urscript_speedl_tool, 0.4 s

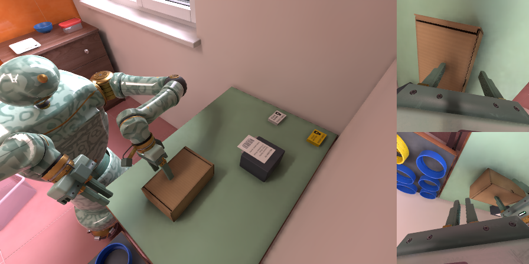R -279 511 226, 58 79 -20, 5 21 98, 14. L -161 614 361, 27 94 -22, -72 35 60, 78. Base. Camera 686, -4 75 66, 100 6 0

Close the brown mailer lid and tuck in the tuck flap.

speedl(in_tool([0.000, 0.000, 0.000, 0.00, 0.00, 0.00]), a=5) # right
rq_move(224) # right
speedl(in_tool([-0.005, -0.033, -0.058, 0.05, 0.02, 0.01]), a=5) # left
rq_move(81) # left
set_base([0.000, 0.000, 0.000])
